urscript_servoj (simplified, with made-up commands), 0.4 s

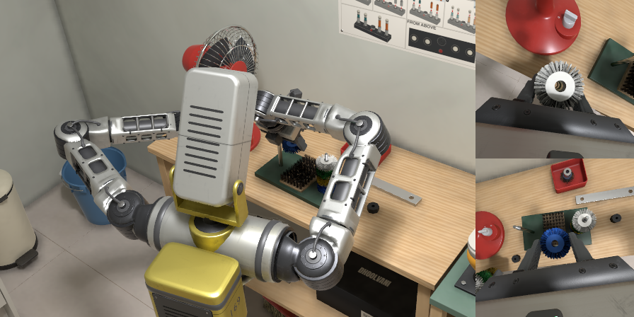R joints 117 8 -101 90 -93 85 94, 495 11 175, 48 -12 -87, -22 -97 1, 54. L joints 113 62 -113 120 71 -66 -119, 481 255 88, 50 0 -87, -1 -100 0, 56. Torso joints 237. Base. Camera -787 -562 1247, 68 40 -62, 42 -90 -11
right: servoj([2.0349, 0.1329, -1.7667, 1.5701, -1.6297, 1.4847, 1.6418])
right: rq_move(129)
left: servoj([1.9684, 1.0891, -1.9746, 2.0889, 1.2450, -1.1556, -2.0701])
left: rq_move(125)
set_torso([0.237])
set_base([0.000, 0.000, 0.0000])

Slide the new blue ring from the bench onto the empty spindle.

right: servoj([1.9766, -0.1820, -1.7631, 1.1197, -1.6231, 1.5045, 1.5588])
right: rq_move(152)
left: servoj([1.9692, 1.0897, -1.9739, 2.0894, 1.2461, -1.1555, -2.0710])
left: rq_move(148)
set_base([0.000, 0.000, 0.0002])
